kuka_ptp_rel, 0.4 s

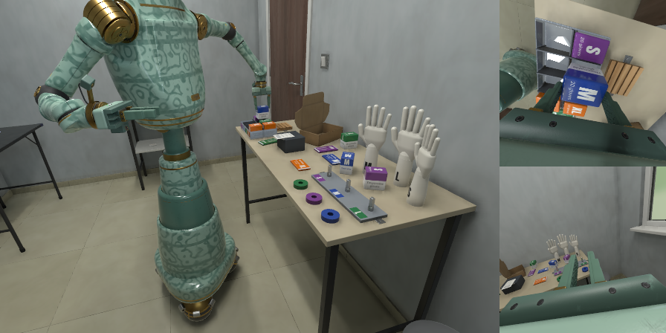R joints -46 18 44 123 142 -49 104, 286 -416 377, 94 33 1, 33 -94 1, 20. L joints -12 91 -43 76 132 -41 -76, 208 637 151, 6 -8 -99, 80 60 0, 72. Torso joints 521. Base. Camera 756 -936 525, -35 84 -43, 93 36 -5

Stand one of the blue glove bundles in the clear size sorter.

R: PTP_REL {A1 0.04, A2 0.04, A3 0.01, A4 -0.10, A5 0.07, A6 -0.06, A7 -0.01}
L: PTP_REL {A1 4.75, A2 -11.85, A3 2.05, A4 -10.39, A5 -8.49, A6 -4.81, A7 0.81}
L: GRIP(70.0)
